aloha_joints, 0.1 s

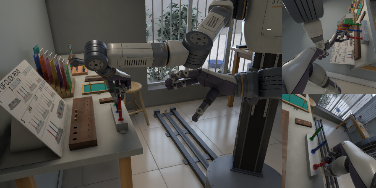R joints 66 10 71 54 -93 -116 113, 445 -565 130, -5 5 -100, -100 3 6, 6, tips 16 38 124, 24 56 125, 6 60 125, -9 40 64, -22 39 58. L joints 53 -6 -61 63 108 -32 -110, 563 -298 208, 48 -71 -52, 51 71 -49, 96, tips 15 12 123, 21 -106 124, 4 -106 125, -13 -107 122, -28 -104 102. Torso joints 717. Base. Camera 1085 -207 453, -85 -35 -39, -36 93 -4
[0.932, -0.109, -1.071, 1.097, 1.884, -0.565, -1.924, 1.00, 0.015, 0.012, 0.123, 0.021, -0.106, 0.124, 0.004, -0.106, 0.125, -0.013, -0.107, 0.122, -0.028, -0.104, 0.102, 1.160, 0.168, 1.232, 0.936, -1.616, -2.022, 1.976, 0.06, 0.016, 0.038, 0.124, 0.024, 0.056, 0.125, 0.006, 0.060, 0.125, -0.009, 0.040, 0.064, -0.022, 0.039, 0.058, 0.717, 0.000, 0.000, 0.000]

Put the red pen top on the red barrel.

[0.930, -0.108, -1.071, 1.097, 1.884, -0.566, -1.927, 1.00, 0.015, 0.012, 0.123, 0.021, -0.106, 0.124, 0.004, -0.106, 0.125, -0.013, -0.107, 0.122, -0.028, -0.104, 0.102, 1.166, 0.161, 1.248, 0.942, -1.635, -2.008, 1.968, 0.00, 0.016, 0.042, 0.123, 0.024, 0.054, 0.125, 0.006, 0.057, 0.124, -0.010, 0.041, 0.063, -0.022, 0.039, 0.056, 0.717, 0.000, 0.000, 0.000]
